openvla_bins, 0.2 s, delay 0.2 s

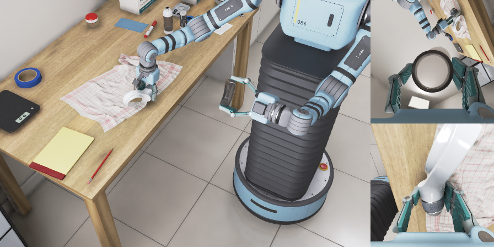R -154 -124 1681, -7 61 79, -84 -46 29, 50. L 141 -94 1266, -81 -39 44, -29 92 27, 85. Camera 1946, -2 -68 -74

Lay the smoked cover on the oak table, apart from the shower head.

128 129 129 128 128 128 87 128 128 128 128 128 128 160
